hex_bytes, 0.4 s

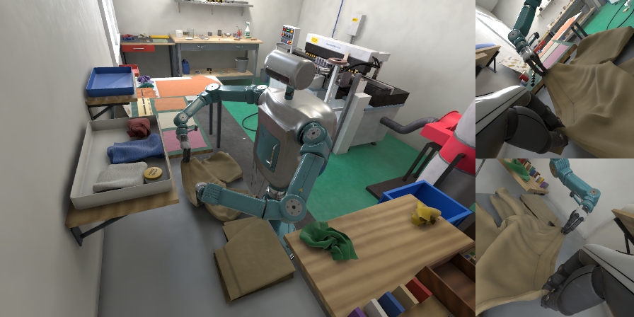R -225 759 984, -2 98 -20, 31 -19 -93, 0, tips 14 36 125, 22 51 126, 3 52 126. L -108 760 696, -16 98 13, 43 19 -88, 0, tips 15 -40 125, 21 -53 126, 6 -48 126. Base. Camera 860, 4 59 80, 100 -7 0

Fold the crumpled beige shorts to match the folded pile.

67A7C6A0F81B7A47E0FFF80080080080080080080080080066E844A167DF7A1828FFF800800800800800800800800800800800800
